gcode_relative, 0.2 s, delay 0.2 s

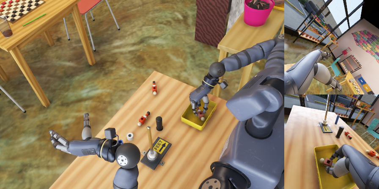R 313 -204 29, -25 23 -94, 67 74 0, 14, tips 15 25 124, 15 64 126, 7 45 62, -10 42 56, -22 42 51. L 556 298 401, 90 -44 -4, -44 -90 2, 96, tips 15 12 123, 21 -106 124, 4 -106 125, -13 -107 122, -28 -104 102. Camera 53 530 1082, 41 -50 -76, -84 -54 -10

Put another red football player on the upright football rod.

T1 G91 G1 X10.6 Y-2.4 Z27.7 A0.2 B0.1 C-0.3 S32.8
T1 M100 (index) -0.2 1.6 0.0
T1 M100 (middle) -0.5 -0.2 4.3
T1 M100 (ring) 0.0 -1.6 4.1
T1 M100 (little) 0.0 -0.1 1.6
